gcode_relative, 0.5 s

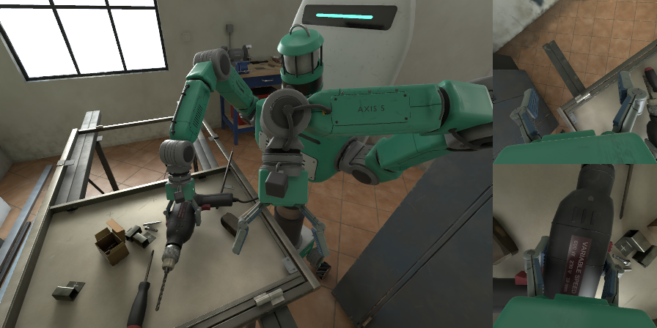R 567 6 58, 20 27 -94, 77 -64 -2, 75. L 549 355 280, 38 42 -82, 74 -67 0, 116. Base. Camera 732 479 602, -54 -62 -57, -76 65 1

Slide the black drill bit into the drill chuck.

T1 G91 G1 X0.2 Y-0.1 Z-31.1 A0.0 B0.0 C0.0 S67.0
T2 G91 G1 X-0.5 Y0.0 Z0.0 A0.0 B0.0 C0.0 S115.2
